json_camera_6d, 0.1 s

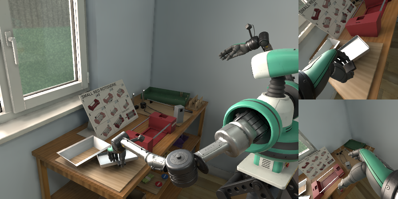R 437 -248 1331, -78 60 17, -5 -34 94, 96, tips 15 -12 123, 21 106 124, 4 106 125, -13 107 122, -28 104 102. L -142 317 1146, 3 93 38, 36 34 -87, 32, tips 16 -26 124, 21 -73 126, 4 -73 125, -13 -73 122, -28 -69 109. Base. Camera 789, 5 -93 -37
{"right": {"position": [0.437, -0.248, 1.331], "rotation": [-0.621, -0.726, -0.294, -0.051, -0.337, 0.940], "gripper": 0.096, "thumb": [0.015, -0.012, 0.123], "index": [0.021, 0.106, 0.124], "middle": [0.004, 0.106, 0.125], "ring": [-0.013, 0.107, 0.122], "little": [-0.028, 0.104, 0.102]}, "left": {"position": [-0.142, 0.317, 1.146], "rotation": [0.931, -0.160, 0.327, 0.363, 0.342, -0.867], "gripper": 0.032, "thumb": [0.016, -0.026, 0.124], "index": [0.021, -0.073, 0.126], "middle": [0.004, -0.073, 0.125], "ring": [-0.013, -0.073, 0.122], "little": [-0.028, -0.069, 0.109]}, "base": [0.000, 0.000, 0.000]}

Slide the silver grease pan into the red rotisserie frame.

{"right": {"position": [0.438, -0.247, 1.331], "rotation": [-0.621, -0.727, -0.294, -0.051, -0.337, 0.940], "gripper": 0.096, "thumb": [0.015, -0.012, 0.123], "index": [0.021, 0.106, 0.124], "middle": [0.004, 0.106, 0.125], "ring": [-0.013, 0.107, 0.122], "little": [-0.028, 0.104, 0.102]}, "left": {"position": [-0.141, 0.290, 1.136], "rotation": [0.932, -0.160, 0.326, 0.363, 0.347, -0.865], "gripper": 0.017, "thumb": [0.017, -0.051, 0.115], "index": [0.020, -0.055, 0.121], "middle": [0.004, -0.065, 0.123], "ring": [-0.013, -0.069, 0.121], "little": [-0.028, -0.069, 0.109]}, "base": [0.000, 0.000, 0.000]}
